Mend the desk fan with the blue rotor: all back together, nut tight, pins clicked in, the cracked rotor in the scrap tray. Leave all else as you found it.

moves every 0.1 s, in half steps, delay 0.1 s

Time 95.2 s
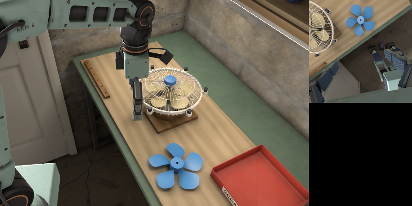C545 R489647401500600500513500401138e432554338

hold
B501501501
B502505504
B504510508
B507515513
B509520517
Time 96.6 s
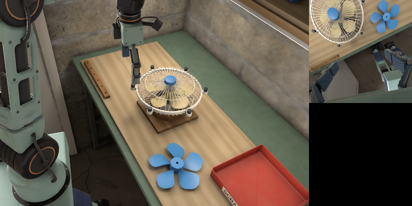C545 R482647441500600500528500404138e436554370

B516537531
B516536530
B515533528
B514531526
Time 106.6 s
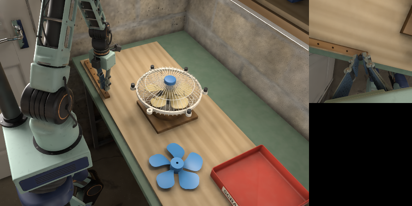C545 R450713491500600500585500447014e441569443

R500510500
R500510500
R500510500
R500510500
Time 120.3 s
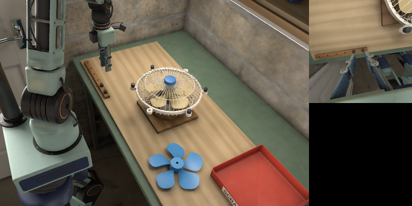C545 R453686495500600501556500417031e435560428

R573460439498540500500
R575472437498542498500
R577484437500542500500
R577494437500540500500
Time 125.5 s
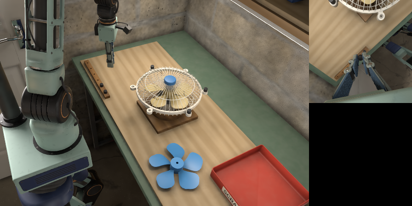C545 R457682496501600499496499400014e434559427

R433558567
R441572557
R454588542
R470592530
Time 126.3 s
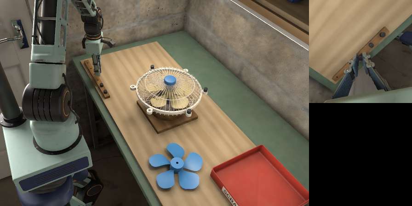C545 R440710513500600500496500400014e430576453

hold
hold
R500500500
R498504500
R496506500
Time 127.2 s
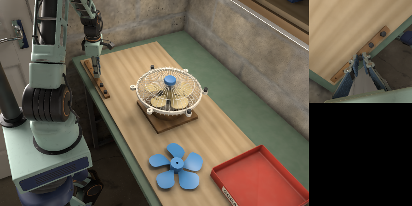C545 R439712513500600500496500400014e430577454

R500510500
R500510500
R500512500
R500512500
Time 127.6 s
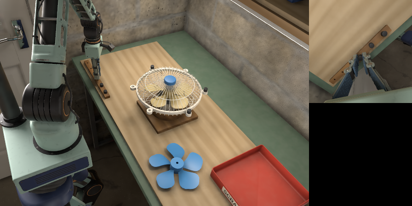C545 R439714513500600500496500400014e430578456

R500510500
R500510500
R500512500
R500510500
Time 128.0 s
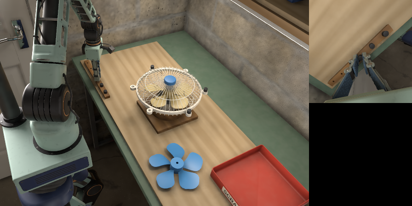C545 R439717513500600500496500400014e430579457

R500506500
hold
hold
R500502500
R500500500500500500515
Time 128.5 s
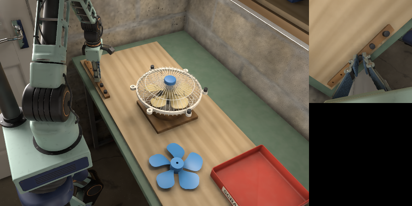C545 R439718513500600500496500400014e430580457

hold
hold
hold
R500496500
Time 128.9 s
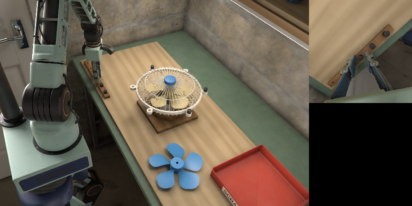C545 R439718513500600500496500400030e430580457

R500482500
R502464500
R510436496
R518414492
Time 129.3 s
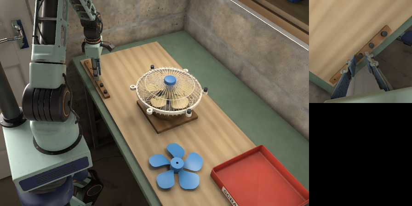C545 R439712513500600500496500400030e430578455

R534404488
R548410482
R564422477
R574432473
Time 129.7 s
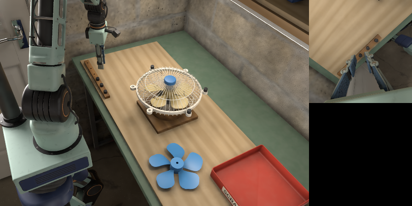C545 R447692510500600501496501400030e432568443

R584442469
R590450467
R592462467
R594468467
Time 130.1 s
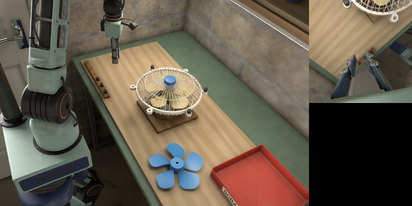C545 R466680502500600501496501400030e437563434

R596474465
R598476465
R600482463
R600486465
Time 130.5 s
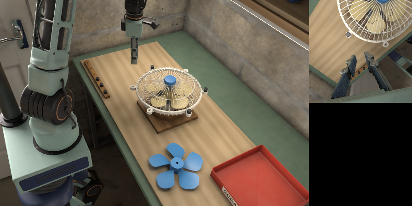C545 R486675494500600501496501400030e443562430

R600490465
R598492465
R600496463
R602496463
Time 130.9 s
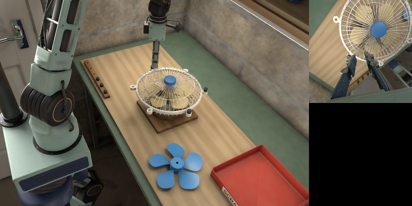C545 R507672486500600500496500400030e451563430

R600498463
R600500463
R600502463
R600504465
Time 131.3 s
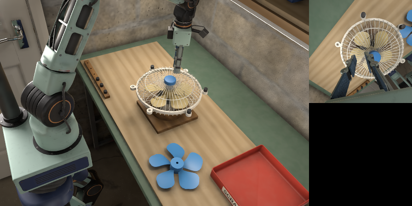C545 R529672478500600500496500400030e461568431

R600506465
R598512463
R588520467
R570528475
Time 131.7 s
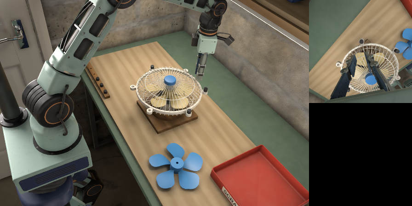C545 R550674469499600500496500400030e474576432

R540532486
R514534494
R500520500
hold
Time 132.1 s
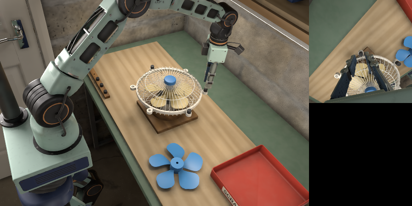C545 R558681467500600500496500400030e482582432

R500500502
hold
R500502500
R500514498
R498526498
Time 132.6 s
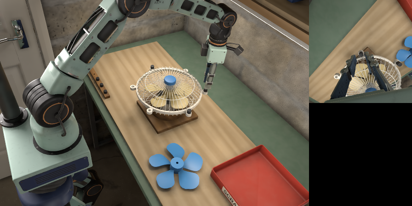C545 R558681467500600500496500400030e482582432

R498532498
R500530500
R500520500
hold
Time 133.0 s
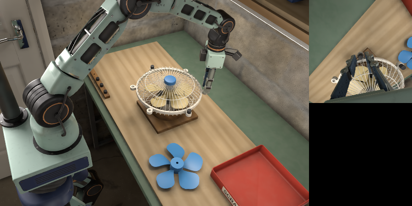C545 R557687466500600500496500400030e483584433

hold
R500498500500500500471
hold
hold
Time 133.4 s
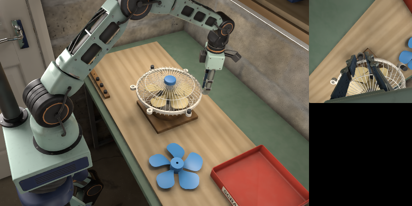C545 R557688466500600500496500400029e483584433

hold
R500500500
hold
hold
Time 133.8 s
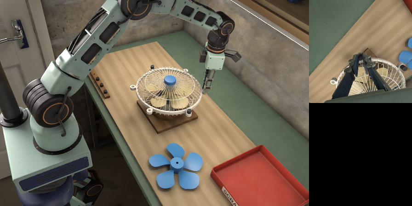C545 R557688466500600500496500400015e483584433

hold
R500492500500454500500
R500484500500422500500
R500478500500482500500
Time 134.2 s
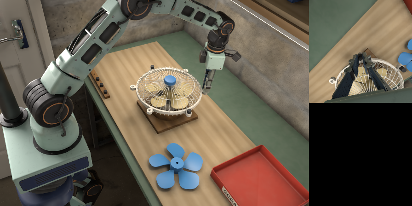C545 R557688466500600500509500400014e483584432

R500476500502566500500
R500480500500604500500
R498492500500596500500e482502526
R500498500500520500500
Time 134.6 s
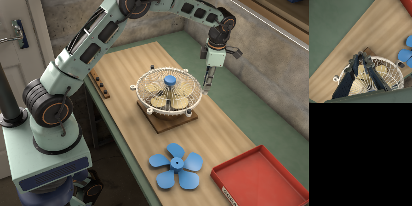C545 R557684466500600500484500401014e482583433

R498498500500442500500
R500500498500442500500
R500500500500478500500
hold
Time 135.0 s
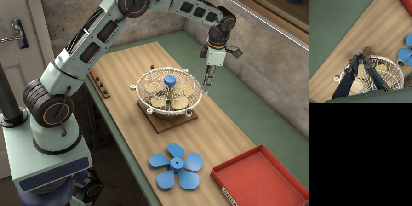C545 R557684466500600500495500400014e482583433

R500500500
R500498500
R500482500
R496462502
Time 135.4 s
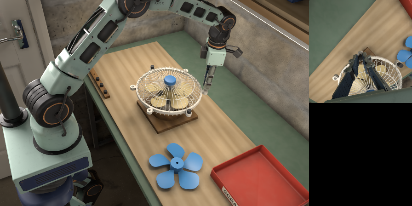C545 R557683466500600500496500400014e482583433

R474452510
R450454522
R422470535
R404490541
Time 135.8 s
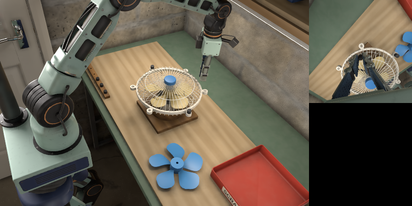C545 R550673470501600501496501400014e476577432

R398500545
R394500547
R396500547
R398500545
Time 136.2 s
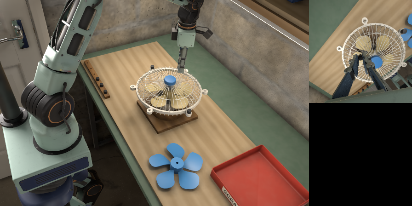C545 R528673480501600500496500400014e463570432

R398500545
R396500547
R396500545
R398500545
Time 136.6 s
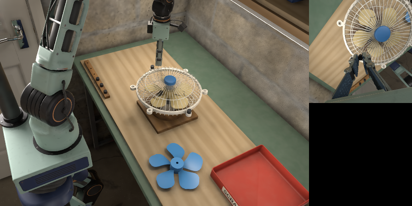C545 R506673491501600500496500400014e453565432

R396498547
R396500547
R396500545
R394500545
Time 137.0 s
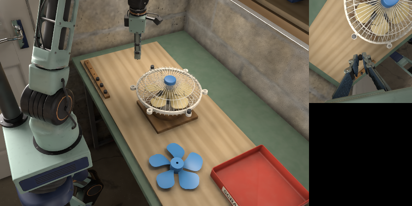C545 R484673501501600500496500400014e444563433

R396502545
R398506547
R398516547
R402528545
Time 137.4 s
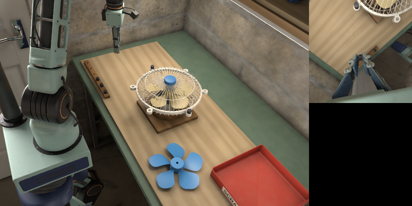C545 R461674511501600500496500400014e437564436

R406544541
R414558539
R430574533
R444590527
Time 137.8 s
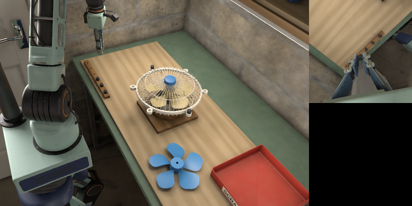C545 R442685520501600500496500400014e431569444

R460600518
R474600512
R488580504
R496554500
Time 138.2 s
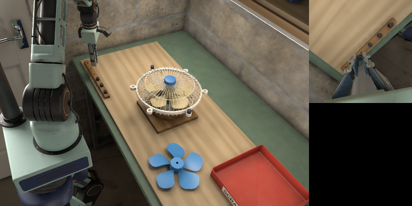C545 R434706524500600500496500400014e428578456

R500526500
hold
hold
hold
R498500500
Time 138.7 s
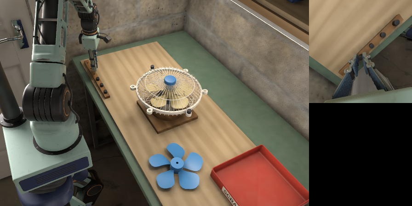C545 R434711524500600501496501400014e428581459

R496504500
R496508498
R496508498
R496508498
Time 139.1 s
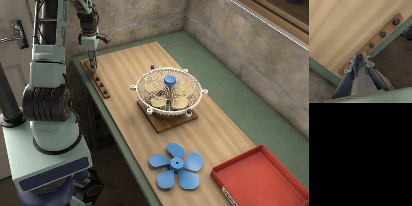C545 R434712524500600501496501400014e427582459

R496510500
R498512500
R500512502
R502510500
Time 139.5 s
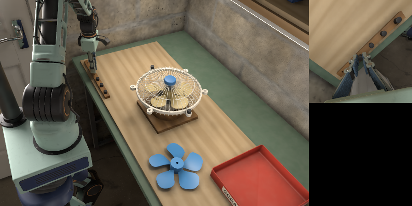C545 R433714524500600500496500400014e427583460

R502510500
R500510500
R500510500
R500510500
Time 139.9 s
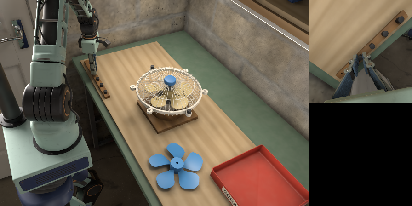C545 R433716524500600501496501400014e427584461

R500512500
R500510500
hold
hold
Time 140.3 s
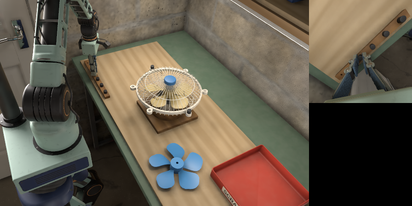C545 R433718524500600501496501400014e427585462

R500502500
R500500500498500500516
hold
hold
hold
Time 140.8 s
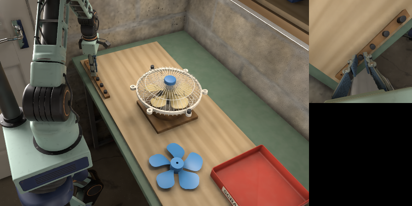C545 R433718524500600500496500400027e427585462

R500496500
R500482500
R502460498
R510432490500508500500
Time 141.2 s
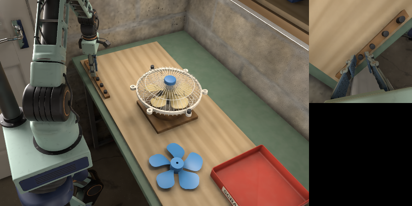C545 R433716524500600500496500400031e427584461

R522412482500516500500
R538406470500520500500
R552414458500522500500
R562428449500522500500
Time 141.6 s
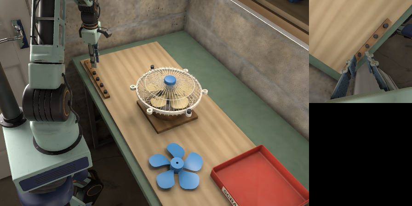C545 R438699520500600501487501401031e428574451

R569438443498522500500
R575448439498522500500
R579456435498522500500
R581464433498520500500
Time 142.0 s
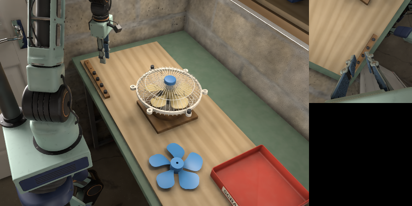C545 R450686510500600501472501404031e432564438

R581470433498520500500
R583474431498522500500
R583478431498522500500
R585482431500520500500
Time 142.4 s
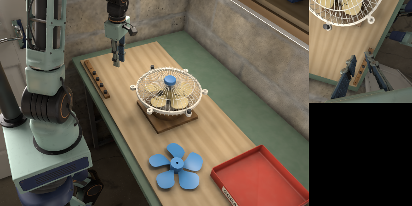C545 R469678493500600501455500411031e436559427

R585484431500520498500
R585486431498520498500
R583490431498522500500
R585492431498522500500
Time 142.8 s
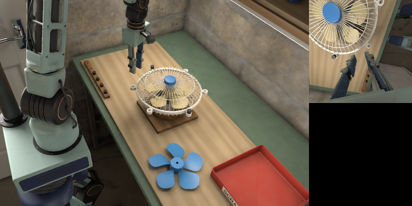C545 R488674477500600501442501418031e440557420

R587492429498522500500
R587494431500520498500e520504502
R585498431500520498500
R583498431498520498500
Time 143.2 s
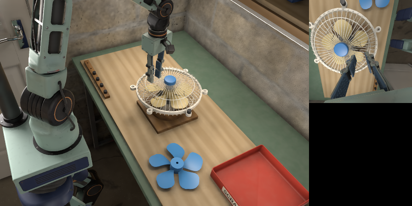C545 R506673462499600501430500429031e444558418

R587498429498522500500
R587502429500522500500
R583508431500522498500
R575518437500520498500
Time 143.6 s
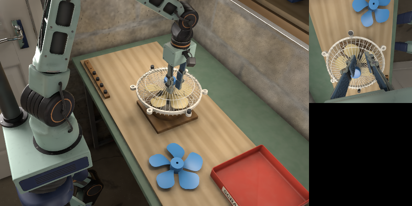C545 R524672446499600501419500441031e452560420

R566530447500518498500
R540538470498512498500
R514538490498508498500
R500522502
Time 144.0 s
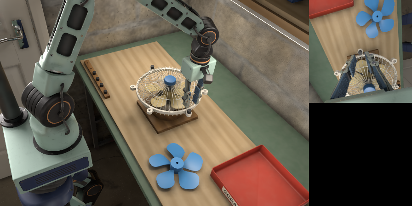C545 R538678435499600500412500452031e462565422

R498508500
hold
hold
R500512500
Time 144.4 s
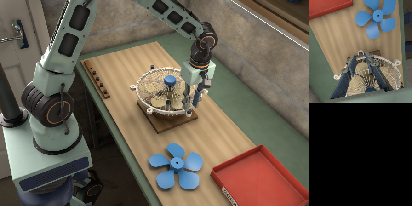C545 R538681435500600500411500453031e463565423

R498526500
R498532500
R500528502
R500518500
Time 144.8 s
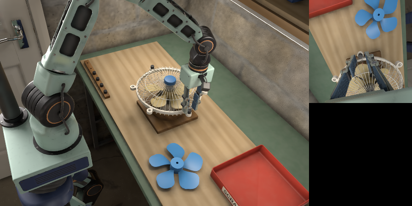C545 R537686435500600500412500453031e464567425

hold
R500500500
R500500502500500500470
hold
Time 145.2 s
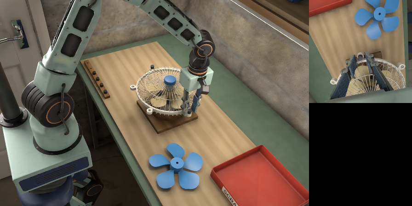C545 R537688435500600500412500453031e465567425

R500500500
hold
hold
hold
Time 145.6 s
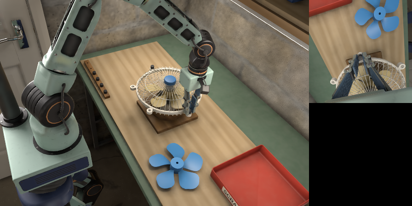C545 R537688435500600500412500453015e466567425

hold
hold
R500490500500454500500
R500482500500422500500
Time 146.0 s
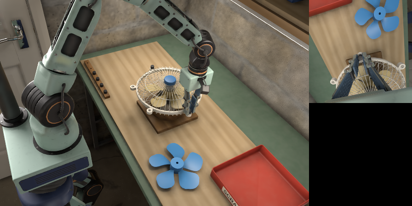C545 R537688435500600500412500453014e466567425

R500476498502482500500
R500476498500566500500
R502480496498606500500
R504482496498600498500
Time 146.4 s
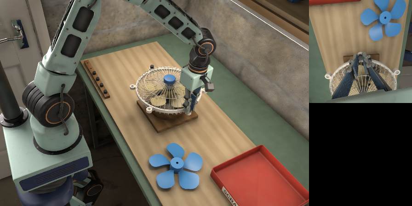C545 R537686436499600501416500445014e465566424

R504482494500522498500
R504484494500446498500
R504486494500444498500
R504486494498478498500
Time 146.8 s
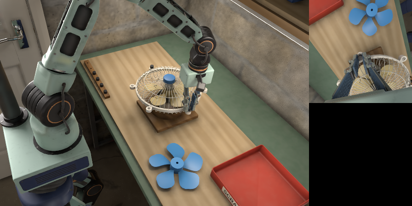C545 R537685436499600501407500462014e464566424

hold
R500502502
hold
hold
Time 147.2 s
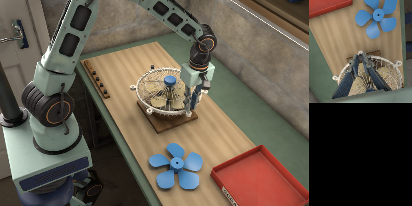C545 R537683435500600500412500453014e464566424

R500482500
R498464502
R482450514500496500500
R464448530500494500500
